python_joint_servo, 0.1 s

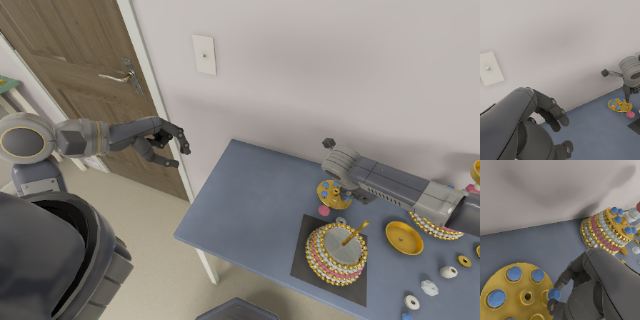R joints 21 78 -105 77 50 -92 123, 552 -168 39, 0 0 -100, 50 -87 0, 6, tips 16 32 124, 16 61 125, 7 45 63, -10 43 56, -22 42 51. L joints 88 37 -34 127 93 -101 9, 342 263 282, 17 -54 -82, -94 17 -30, 19, tips 15 -30 124, 24 -64 125, 6 -64 125, -10 -40 66, -21 -40 59. Torso joints 591. Base. Camera 106 29 628, 60 23 -76, 36 -93 0
right.servo_j([0.369, 1.363, -1.838, 1.340, 0.867, -1.605, 2.148])
right.gripper.move(0.006)
right.move_thumb(0.016, 0.032, 0.124)
right.move_index(0.016, 0.061, 0.125)
right.move_middle(0.007, 0.045, 0.063)
right.move_ring(-0.010, 0.043, 0.056)
right.move_little(-0.022, 0.042, 0.051)
left.servo_j([1.538, 0.643, -0.591, 2.220, 1.618, -1.754, 0.164])
left.gripper.move(0.019)
left.move_thumb(0.015, -0.030, 0.124)
left.move_index(0.024, -0.064, 0.125)
left.move_middle(0.006, -0.064, 0.125)
left.move_ring(-0.010, -0.040, 0.066)
left.move_little(-0.021, -0.040, 0.059)
torso.move(0.591)
base.move(0.000, 0.000, 0.000)

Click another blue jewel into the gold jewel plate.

right.servo_j([0.368, 1.346, -1.846, 1.329, 0.849, -1.589, 2.153])
right.gripper.move(0.000)
right.move_thumb(0.018, 0.048, 0.119)
right.move_index(0.018, 0.046, 0.120)
right.move_ring(-0.010, 0.044, 0.055)
right.move_little(-0.021, 0.041, 0.051)
left.servo_j([1.538, 0.643, -0.591, 2.219, 1.618, -1.754, 0.163])
left.move_little(-0.021, -0.040, 0.058)
